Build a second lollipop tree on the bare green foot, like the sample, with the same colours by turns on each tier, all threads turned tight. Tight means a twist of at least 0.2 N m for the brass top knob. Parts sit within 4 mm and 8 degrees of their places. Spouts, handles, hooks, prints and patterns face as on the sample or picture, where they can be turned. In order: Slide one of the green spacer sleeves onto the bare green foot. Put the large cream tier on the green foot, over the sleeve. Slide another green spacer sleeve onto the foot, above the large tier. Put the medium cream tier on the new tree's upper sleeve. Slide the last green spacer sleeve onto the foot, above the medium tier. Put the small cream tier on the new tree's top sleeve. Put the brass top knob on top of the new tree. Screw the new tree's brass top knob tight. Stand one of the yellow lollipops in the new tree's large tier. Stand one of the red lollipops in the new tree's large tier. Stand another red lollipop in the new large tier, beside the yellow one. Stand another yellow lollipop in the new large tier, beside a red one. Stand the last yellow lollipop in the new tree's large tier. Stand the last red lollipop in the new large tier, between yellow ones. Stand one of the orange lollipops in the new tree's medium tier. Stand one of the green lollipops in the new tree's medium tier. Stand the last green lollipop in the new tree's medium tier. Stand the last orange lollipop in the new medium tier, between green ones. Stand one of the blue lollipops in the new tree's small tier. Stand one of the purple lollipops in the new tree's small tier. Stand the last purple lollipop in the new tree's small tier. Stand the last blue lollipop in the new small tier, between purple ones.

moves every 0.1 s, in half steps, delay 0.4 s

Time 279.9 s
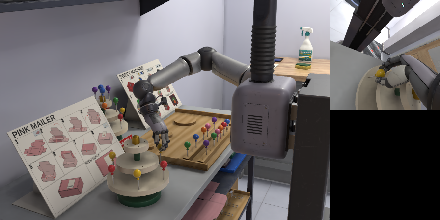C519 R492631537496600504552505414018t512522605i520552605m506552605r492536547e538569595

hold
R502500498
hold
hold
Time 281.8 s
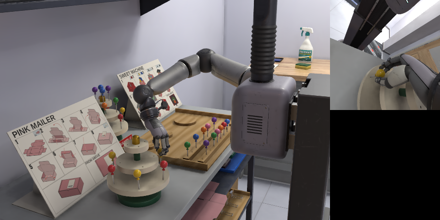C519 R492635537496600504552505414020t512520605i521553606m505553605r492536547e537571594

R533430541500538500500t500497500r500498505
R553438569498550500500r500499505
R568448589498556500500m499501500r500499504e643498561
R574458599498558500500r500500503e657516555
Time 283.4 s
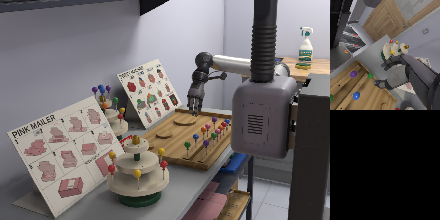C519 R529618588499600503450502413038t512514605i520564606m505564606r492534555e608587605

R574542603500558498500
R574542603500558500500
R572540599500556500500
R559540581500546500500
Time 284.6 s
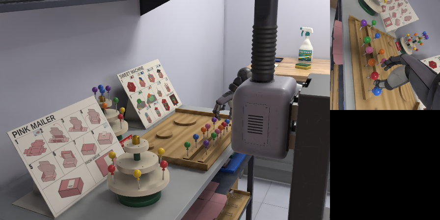C519 R561642632500600500402500481038t512514605i520564606m505564606r492534555e630607583

hold
R496500498
R494500498
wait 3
R500520500t501505500i500495500m500495500
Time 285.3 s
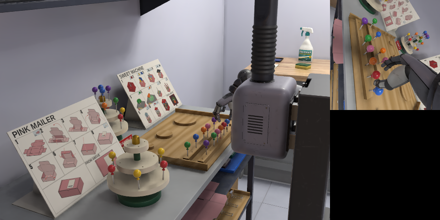C519 R561643632500600500402500481038t512514605i520564606m505564606r492534555e631608583

R500538500t501506500
R502536500i500494500m500495500
R500518498t500505500i500494500m500494500
Rt500505500i500494500m500495500
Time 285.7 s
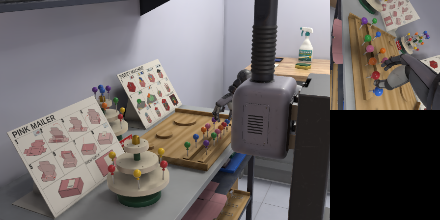C519 R560643632500600500402500481038t512514605i520564606m505564606r492534555e630608583

Rt500505500i500494500m500494500
R498500498t500500499i500494500m500494500
Rt500504499i499497499m500498499
Rt501513497i499495498m500496498r500500498
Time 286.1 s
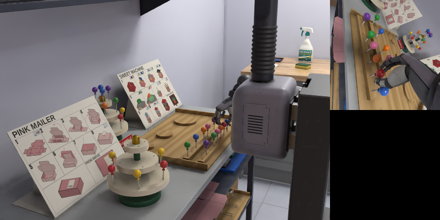C519 R561649632500600500402500481027t513519605i520559606m505559606r492534555e631608583

Rt502522493i498493497m500494496
Rt502522493i499491497m500492496r500500497
R498486498i498489497m500491496
R498464498m500490496r500500498
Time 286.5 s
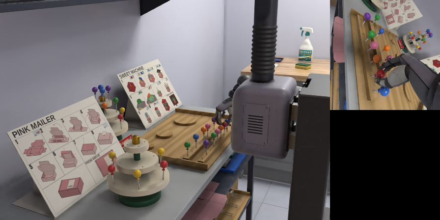C519 R561649632500600500402500481020t513520605i520553606m505553606r492534555e631608582

R498442498r500500498
R498426498i498489496r500500498e496492508
R496414498e492490514
R490400494r500500498e488486520
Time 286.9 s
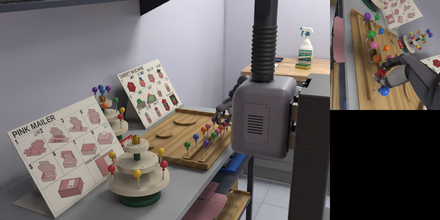C519 R561649632500600500402500481018t513523604i520554606m505554605r492534552e631608582

R468410481
R435436461
R407464446r500501498
R395482438
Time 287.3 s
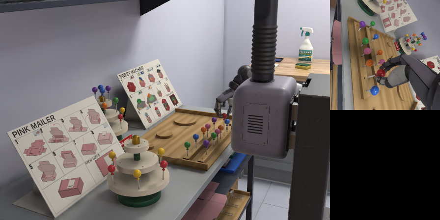C519 R561636632500600500402500481018t513523604i520554606m505554605r492534550e630607584

R391492434
R391496434
R391496434r500501500
R389494434
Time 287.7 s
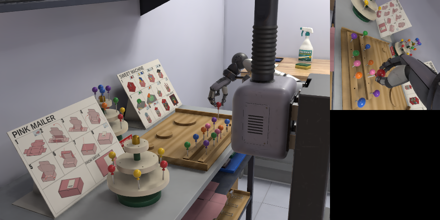C519 R551624626500600501402500481018t513523604i520554605m505554605r492534548e627603589

R389494434
R391494434
R391494436
R391494434
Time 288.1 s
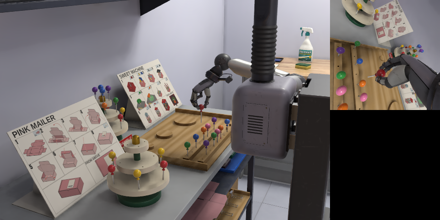C519 R532623615501600500402501481018t513523604i520554605m505554605r492535547e620597596

R393494432
R397494426
R403494420
R408494412
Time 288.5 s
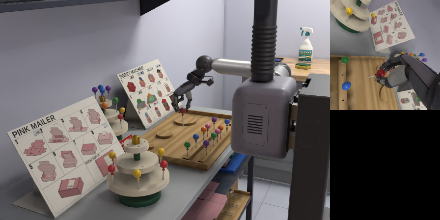C519 R512622603501600500402501481018t513523604i520554605m505554605r492536547e607586605

R418492403
R428494395
R438494389
R446494385e406466474
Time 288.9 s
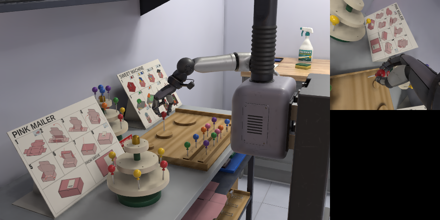C519 R495621592501600500402501481018t513523604i520554605m505554605r492536547e588575609

R452494387
R458496395
R466502417
R479516444
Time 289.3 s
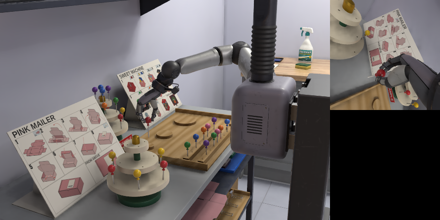C519 R479620572500600501402501481018t513523604i520554605m505554605r492536547e569566607

R489522470
hold
hold
hold
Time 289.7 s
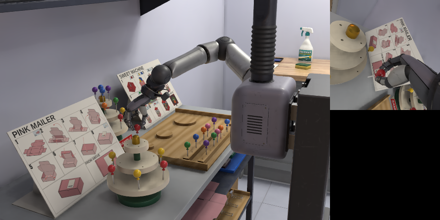C519 R471620554500600501402500481018t513523604i520554605m505554605r492536547e553561601

hold
hold
hold
R502498498
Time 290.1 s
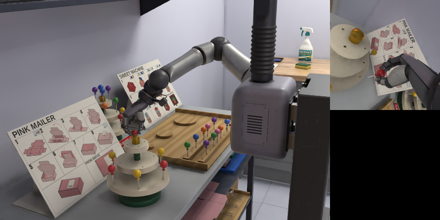C519 R469623550500600500402500481018t513523604i520554605m505554605r492536547e550561599

hold
hold
R502500496
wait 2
R502514492496500500500
R504530488492500500500
R506540486e492526506
R504540488
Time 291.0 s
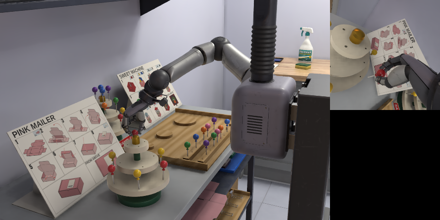C519 R470623550500600500402500481018t513523604i520554605m505554605r492536547e550561600

R502530492
R502520494
R502510494
hold
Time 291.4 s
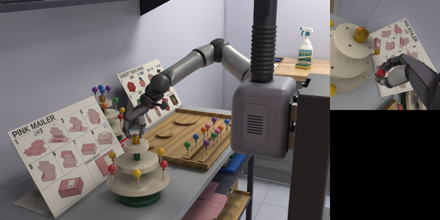C519 R470627549500600497402499481018t513523604i520554605m505554605r492536547e550563600

hold
hold
R500500498
R498502498
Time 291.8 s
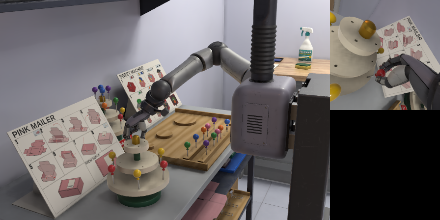C519 R471631548500600497402499481018t513523604i520554605m505554605r492536547e548565600

R498506498
R500510498
hold
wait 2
R500508498
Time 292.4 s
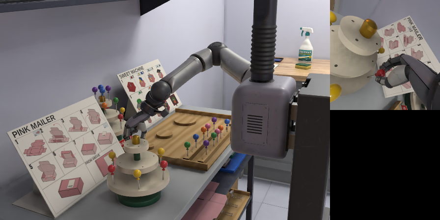C519 R470632548500600497402499481018t513523604i520554605m505554605r492536547e548566600

R500514498
R500516496
R500510498
R500504498
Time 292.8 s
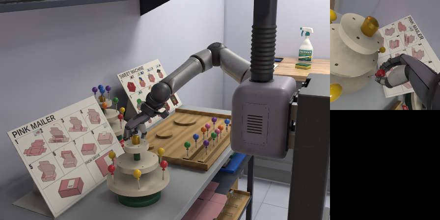C519 R470633548500600497402499481018t513523604i520554605m505554605r492536547e548566600

hold
hold
hold
Rt501510498i500495499m499495499
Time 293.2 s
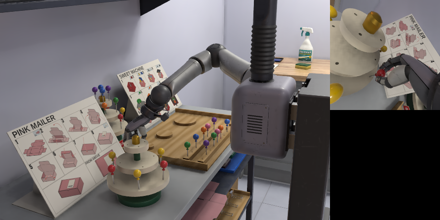C519 R470635548500600497402499481018t513523604i520554605m505554605r492536547e547567600

R500500498t501500500i500499500m500499500
R500498498t500499500i500502500m500501500
R500494498t500498500i499503500m501503500
R500476498t500497500i499504500m500504500
R504454500t500493500i500509500m500509500r500499502
R516434514r500499504
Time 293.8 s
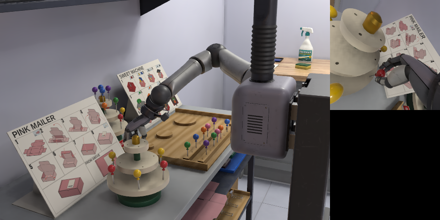C519 R470635548500600497402499481020t513521605i520554606m505554605r492536547e547567600

R533426529r500499504
R553432553r500499505e587492530
R569444571502500500500r500499504e607508536
R577456581r500499503e617524534
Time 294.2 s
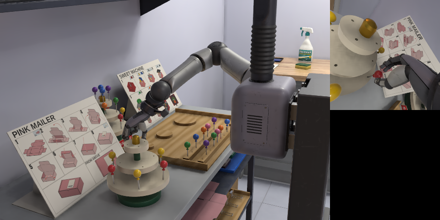C519 R470632548500600497402499481028t513518605i520559606m505559605r492536548e548565600

R582462585r500500502
R584474584
R584488586
R584506586502500498500
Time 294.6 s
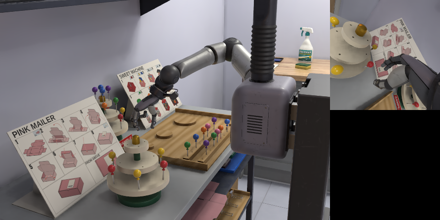C519 R480619558499600497402499481038t513514605i520565606m505564605r492534554e562563605

R582520587
R582532585502500498500
R580538585
R580544583
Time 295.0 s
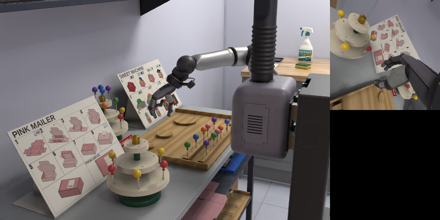C519 R495615574499600497402499481038t513514605i520565606m505564605r492534555e585570609

R578544583504500500500
R578546583
R578544583
R578544583
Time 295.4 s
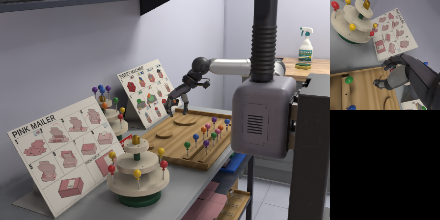C519 R510621590500600498402499481038t513514605i520565606m505564605r492534555e604584606

R575544581
R563548569502500498500
R549550551
R529550529
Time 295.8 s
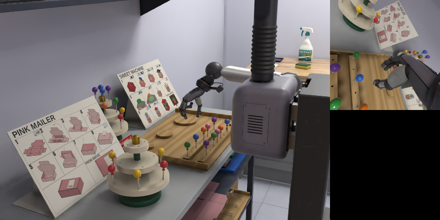C519 R523628604499600499402499481038t513514605i520565606m505564605r492534555e617597598

R512546514
R502530504
R498514500
hold
